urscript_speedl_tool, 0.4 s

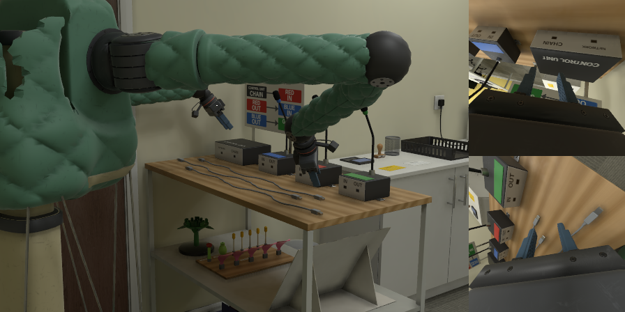R 253 426 1854, 31 81 49, -11 54 -83, 42. L -27 368 2555, 61 79 8, -29 12 95, 42. Base. Camera 529, 0 19 98, 100 0 0

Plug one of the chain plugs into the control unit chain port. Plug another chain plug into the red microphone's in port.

speedl(in_tool([0.001, 0.060, 0.010, -0.83, 0.40, 0.53]), a=5) # right
rq_move(157) # right
speedl(in_tool([0.173, -0.068, -0.020, -0.42, 1.20, 1.11]), a=5) # left
rq_move(158) # left
set_base([0.000, 0.000, 0.000])
